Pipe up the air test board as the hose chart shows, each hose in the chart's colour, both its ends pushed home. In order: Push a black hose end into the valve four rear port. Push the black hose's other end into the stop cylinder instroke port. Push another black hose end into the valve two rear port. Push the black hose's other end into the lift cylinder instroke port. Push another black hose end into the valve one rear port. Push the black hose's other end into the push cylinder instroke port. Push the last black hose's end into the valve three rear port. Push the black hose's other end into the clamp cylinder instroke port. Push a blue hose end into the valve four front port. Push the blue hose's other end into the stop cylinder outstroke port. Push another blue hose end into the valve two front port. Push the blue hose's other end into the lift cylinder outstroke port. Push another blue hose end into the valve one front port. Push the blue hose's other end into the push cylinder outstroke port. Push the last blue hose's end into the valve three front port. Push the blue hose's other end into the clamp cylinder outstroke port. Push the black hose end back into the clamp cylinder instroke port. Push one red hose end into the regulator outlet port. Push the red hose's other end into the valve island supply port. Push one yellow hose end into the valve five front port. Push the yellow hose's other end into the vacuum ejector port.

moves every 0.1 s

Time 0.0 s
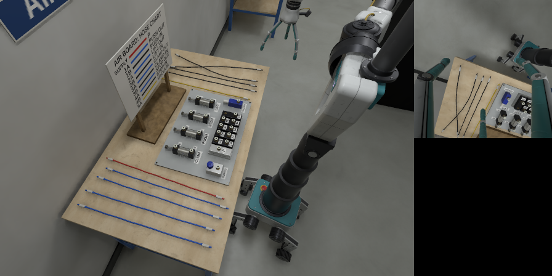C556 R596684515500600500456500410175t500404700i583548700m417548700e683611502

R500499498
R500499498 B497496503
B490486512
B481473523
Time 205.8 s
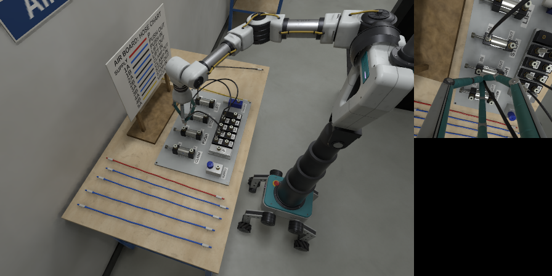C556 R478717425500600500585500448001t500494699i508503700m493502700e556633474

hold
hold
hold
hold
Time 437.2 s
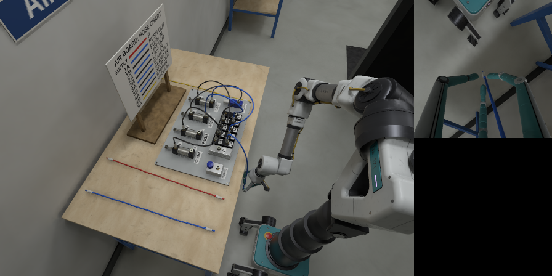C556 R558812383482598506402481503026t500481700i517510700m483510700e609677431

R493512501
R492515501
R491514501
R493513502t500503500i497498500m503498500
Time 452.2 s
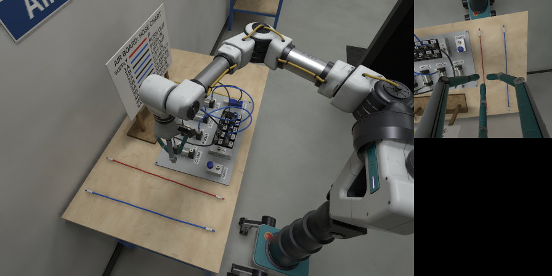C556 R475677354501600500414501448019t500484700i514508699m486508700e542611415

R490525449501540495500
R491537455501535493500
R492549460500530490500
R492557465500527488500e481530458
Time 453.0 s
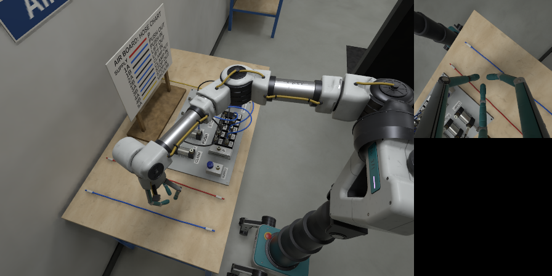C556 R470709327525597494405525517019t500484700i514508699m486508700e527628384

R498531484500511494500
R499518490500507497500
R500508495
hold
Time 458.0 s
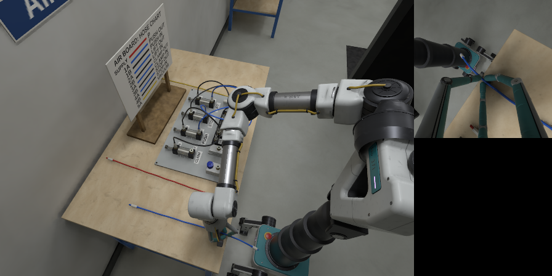C556 R522745305530595492408531524009t500489699i509505699m491505699e537653391

Rt500497501i504502501m497502501
R499496499500501500500t500493501i507504501m492505501
R498493500t500494500i507505501m491505501
R497491500i506504500
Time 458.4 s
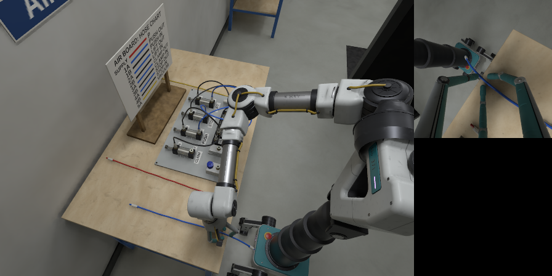C556 R521744305530595492408531525027t500481700i517510700m482510700e536652392

R497490500i501501500m499500500
R497491499i499499500m502499500
R498493499
hold
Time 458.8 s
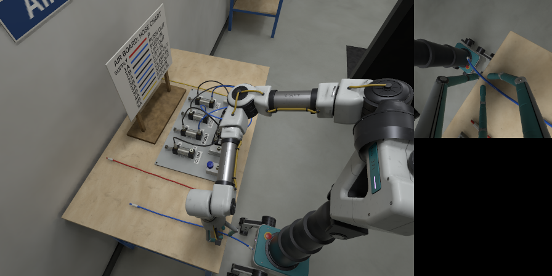C556 R520742305530595492408531525026t500481699i517510700m483510700e536651392

hold
hold
hold
hold
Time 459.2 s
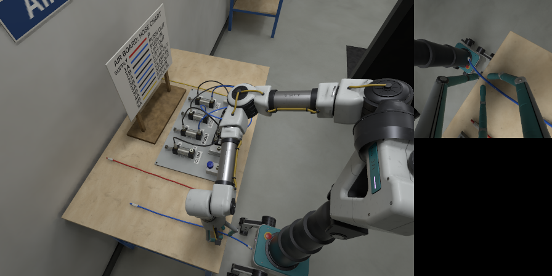C556 R520741305530595492408531525026t500481699i517510700m483510700e536651392

hold
hold
hold
hold
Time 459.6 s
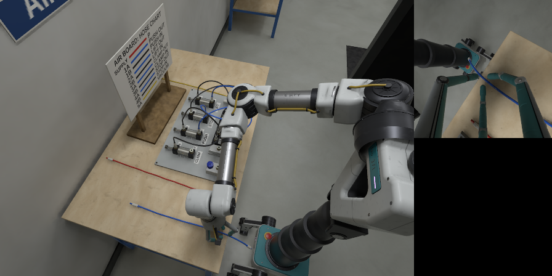C556 R520741305530595492408531525026t500481699i517510700m483510700e536651392

R500500500
hold
hold
R501500499
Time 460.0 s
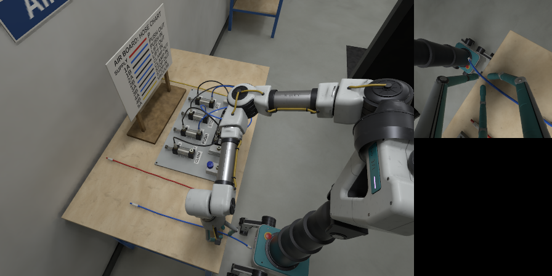C556 R520742305530595492408531525026t500481699i517510700m483510700e536651392

hold
hold
hold
R503499498
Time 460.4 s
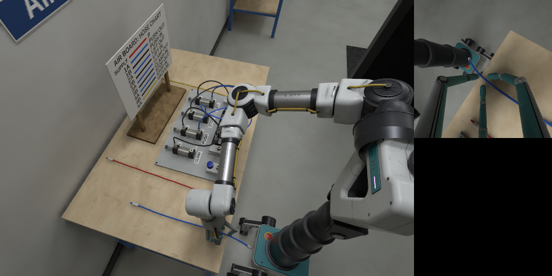C556 R520742305530595492408531525026t500481699i517510700m483510700e536651392

R512500496500500501500
R525501492501501502500
R539506488501501503500
R549511485502501504500
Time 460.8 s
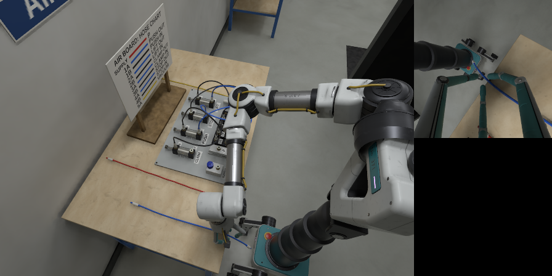C556 R529743303527596492408528526026t500481699i517510700m483510700e537653393

R550523485502501504500
R545532486502501505500e510523495
R533536490e510523494
R521534493e509520494
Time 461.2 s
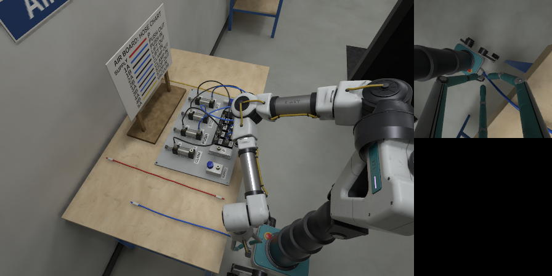C556 R543754299523597494407523527026t500481699i517510700m483510700e540660391

R511526496500500501500e507515497
R505517498500500501500e505509499
R501508499
hold
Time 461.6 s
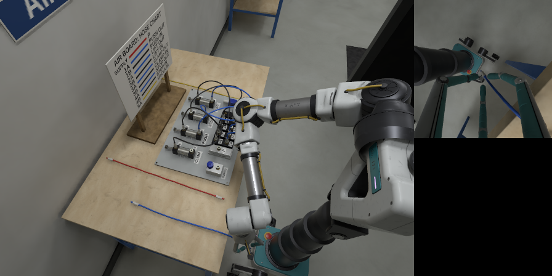C556 R544759299522597494407523528026t500481699i517510700m483510700e542664390

hold
hold
hold
hold
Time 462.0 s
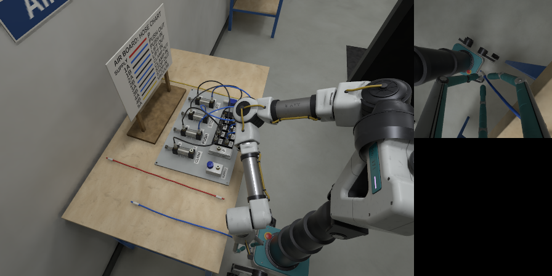C556 R544760299522597494407523528026t500481699i517510700m483510700e542664390

hold
hold
hold
hold
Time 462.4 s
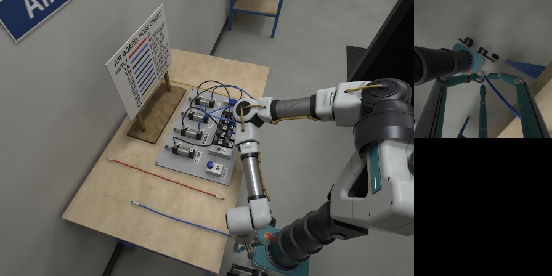C556 R544760299522597494407523528026t500481699i517510700m483510700e542664390

hold
hold
hold
R500503499499500498500
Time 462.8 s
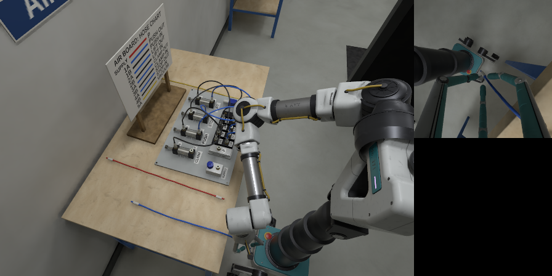C556 R544760299522597494407523528026t500481699i517510700m483510700e542664390

R499508499499500495500
R497514500498500492500
R496517500498500490500
R496517501497500490500
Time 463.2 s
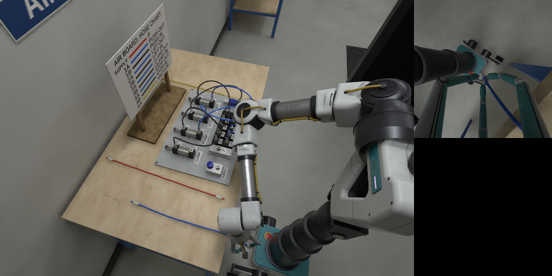C556 R544764299531595492409532527026t500481699i517510700m483510700e543666389

R497514500497500492500t500502500i497498500m503498500
R498510500498500494500i497498499m504498499
R500506499t500504499i494497498m506496498
R500503499500500498500t500503500i498499500m501499500
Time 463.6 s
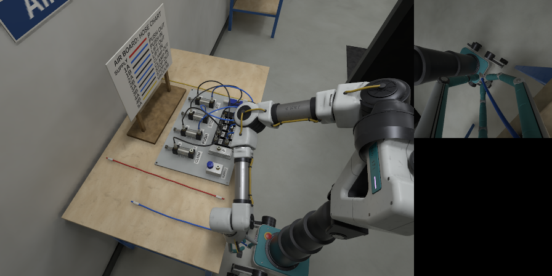C556 R543768299537592490412539526016t500484699i512507698m488507699e544668388

Rt500503499i496498499m504498499
Rt500500501i501501501m499501501
Rt500502499i498499499m503498499
Rt500503499i497498499m504498499
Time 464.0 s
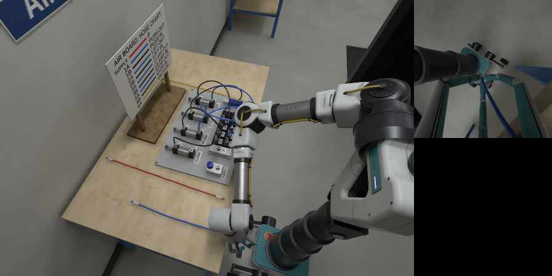C556 R543768299538592490412539526012t500486698i510506698m490506699e544668387

Rt500503501i497498501m503498501
Rm502499501
Rt500503501i498499501m502499501
Rt500506500i496498500m504498500
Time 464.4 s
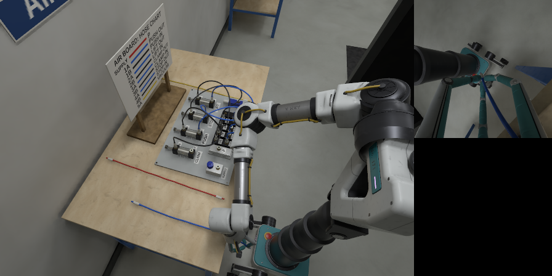C556 R543768299538592490412539526006t500490700i508505700m492504700e544668387

Rt500506500i495497500m504497500
Rt500504498i496497498m504497498
Rt500507498i492495497m508495497
hold
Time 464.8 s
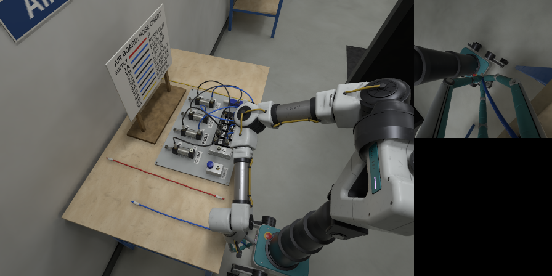C556 R543768299538592490412539526004t500491700i507504700m493504700e544668387

Rt500507498m508495497
hold
hold
R499486499501499504500t500509497i489493496m511493496
R497471500501497508500t500509496
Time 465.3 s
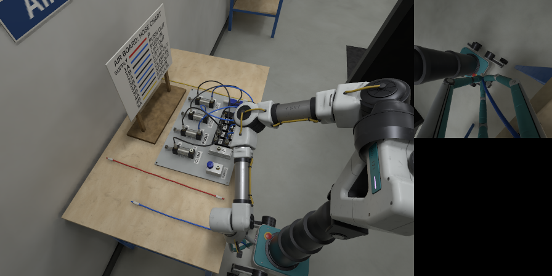C556 R543766299536593490411537526004t500492700i507504700m493504700e543668388

R495451501502494514500i488493495m512493495e487470513
R495438501502491517500e483462513
R493427501502487518500t500509497
R492422502502483517500
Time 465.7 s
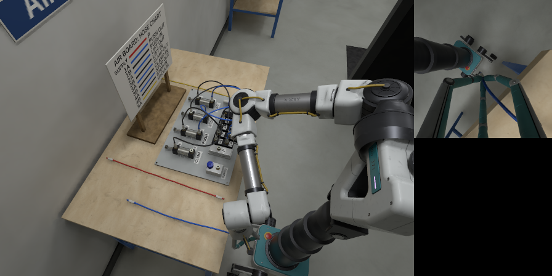C556 R539745300518598495403519515004t500492700i507505700m493504700e538656392

R490418503501478514500
R489418503500473510500
R488418503500470507500e484438503
R488418503501468505500
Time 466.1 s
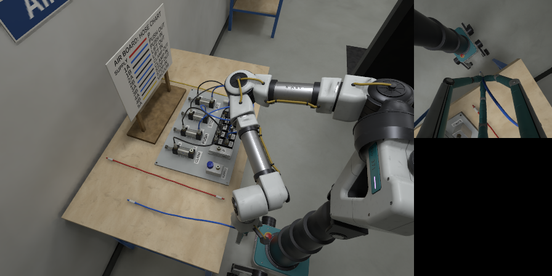C556 R534717302506600498401506484004t500492700i507505701m493504700e532638394

R488418502501467505500
R489418502500466504500
R490419502500464503500
R491419502500461502500
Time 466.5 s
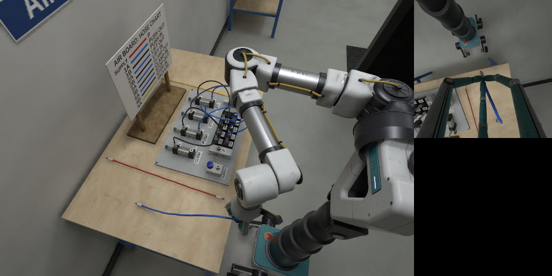C556 R530690303501600499416500446004t500492700i507505701m493504700e530618395

R493419501501458502500
R494420501501455501500
R495420501501453500500
R495421501501452500500e506461498
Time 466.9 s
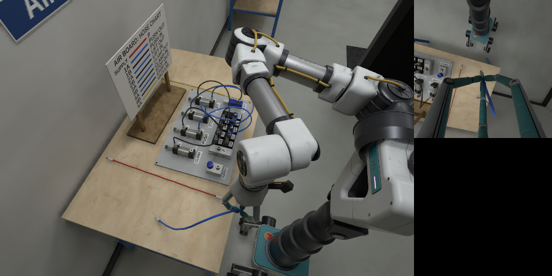C556 R528666304500600500448499414004t500492700i507505701m493504701e531602395

R496423502501451500500e511451500
R498426505501451500500e517444503
R501436514501451499500e522450512
R504449525500452499500e525464523
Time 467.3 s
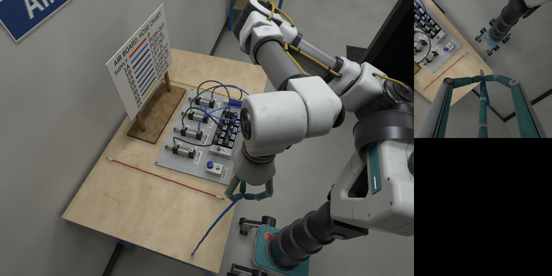C556 R527639307500600500511500401004t500492700i507505700m493504701e536585395

R507468541500452500500e531478539
R510482555500452500500e535493552
R513494565501453500500e541501559
R515501569501455500500e544511561
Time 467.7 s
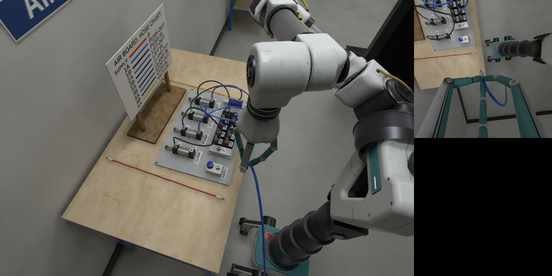C556 R530633326500600499562500421004t500492700i507505701m493504701e547580411

R515508570501461499500e550513561
R515515570500468498500e552523559
R514522570500477496500e552532555
R513528570500484494500e552540551
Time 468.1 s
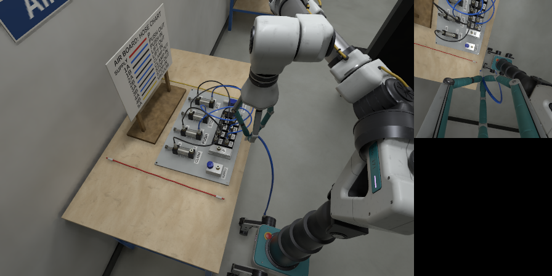C556 R535638351502600499586497448004t500492700i507505701m493504701e565587431

R513531571499489493500e555542545
R513533571498492493500e560543541
R513534571498494494500e565539536
R514535571498495496500
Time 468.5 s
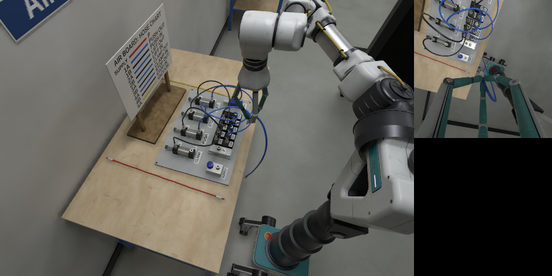C556 R539650376510599496590489457004t500492700i507505701m493504701e584601445

R514535571498495499500
R515534570499495502500
R516534569500494505500
R515535567502494506500
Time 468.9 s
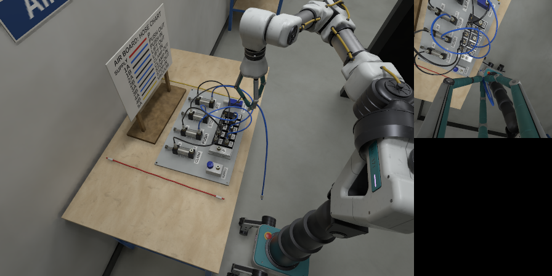C556 R544662401508599494592490463004t500492700i507505700m493504701e609611453

R512540560504495507500
R507545552504496506500
R500552539504497505500
R495556529504498504500
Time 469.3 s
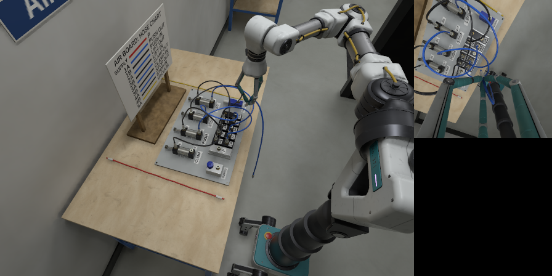C556 R545679419502600498594497467004t500492700i507505700m493504701e627616453

R492554519
R492547512502500502500
R494533506
R496520503
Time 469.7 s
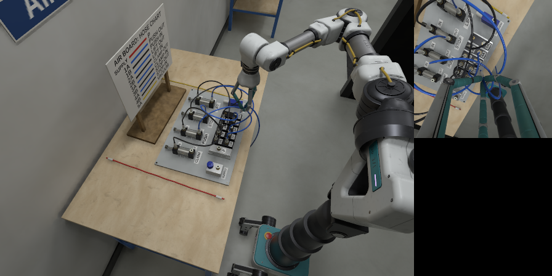C556 R543693423501600500595499467004t500492699i507505700m493505701e629619453

hold
R500502499
hold
hold
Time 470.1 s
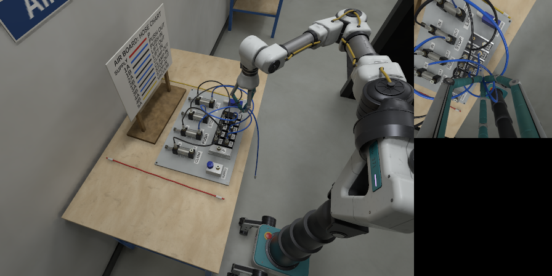C556 R542696424500600500595500467004t500492699i507505700m493505701e629620453

hold
hold
R500498498
hold
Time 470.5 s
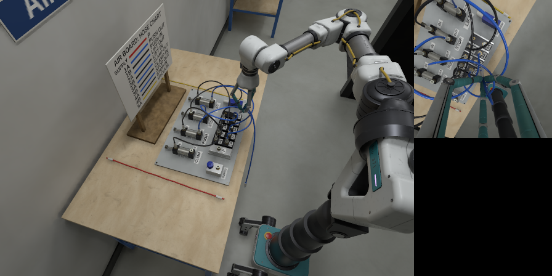C556 R542696424500600500595500467004t500492699i507505700m493504701e629620453

hold
hold
hold
hold
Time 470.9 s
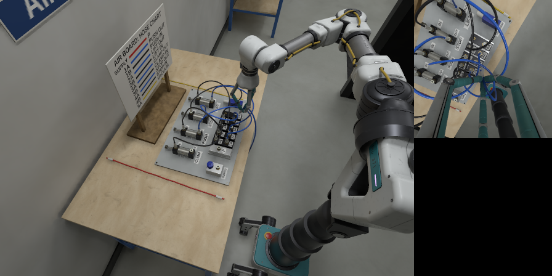C556 R542695424500600500595500467004t500492699i507505700m493504701e629620453

hold
hold
hold
hold
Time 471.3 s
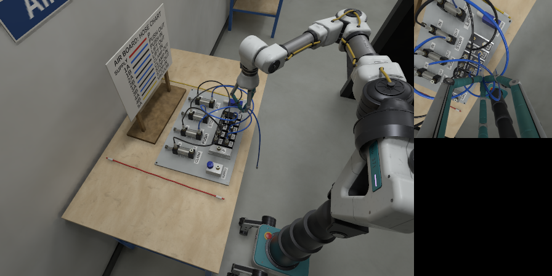C556 R542695424500600500595500467004t500492699i507505700m493504701e629620453

hold
hold
hold
hold
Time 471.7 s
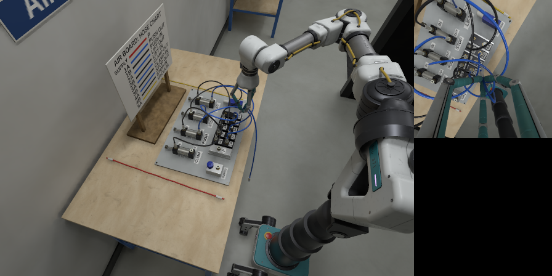C556 R542695424500600500595500467004t500492699i507505700m493504701e629620453

hold
R494497498
R486495498
R477496498
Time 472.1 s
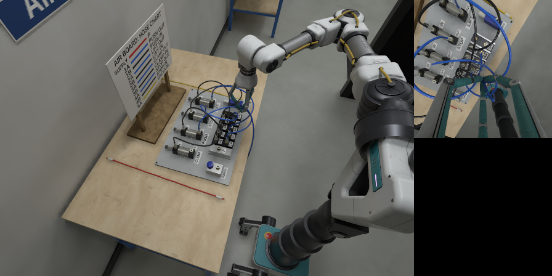C556 R539695424500600500595500467004t500492699i507505700m492504701e627620453

R472500499
R471509499
R474517500
R482526500
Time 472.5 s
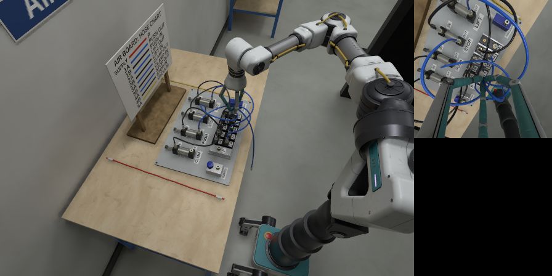C556 R530698424500600500595500467004t500492699i507505700m493504701e617623453

R490531500e491507499
R499532500
R505531499
R511527499
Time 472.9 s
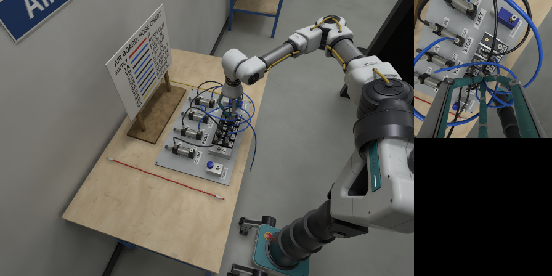C556 R529710424500600500595500467004t500492699i507505700m493504701e615625453

R515523499
R517517499
R516512499
R512508499
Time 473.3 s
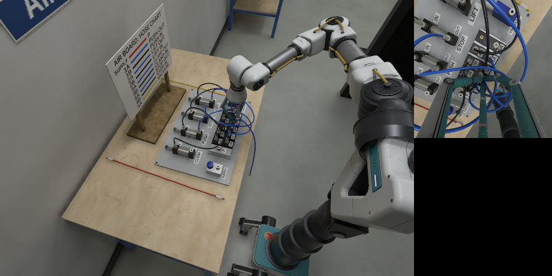C556 R534716424500600500595500467004t500492699i507506700m493504701e619626453

R508505499
hold
hold
hold
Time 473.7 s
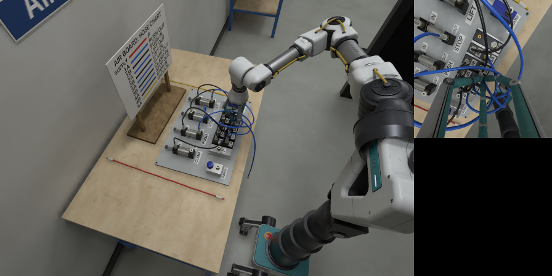C556 R535717424500600500595500467004t500492699i507506700m493504701e620626453

hold
hold
hold
hold
